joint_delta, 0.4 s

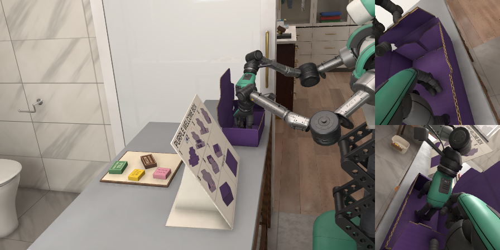R joints 62 12 -40 80 69 -83 -34, 541 43 120, 2 9 -100, 18 98 9, 29, tips 15 16 107, 16 78 107, 6 44 74, -10 40 66, -21 39 59. L joints 52 36 -41 89 71 -83 -38, 528 149 21, -4 15 -99, -31 94 16, 41, tips 15 -19 125, 24 -74 125, 7 -76 125, -10 -40 66, -21 -39 59. Torso joints 243. Base. Camera 299 1531 645, 32 -87 -38, -95 -31 -8

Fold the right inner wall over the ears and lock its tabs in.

R495570544534550459472499t501501499i500500500m500500500r500500500l500500500 L497495483484483500497509t500500500i502481501m500502501r500500500l501500499 T499 B500500500
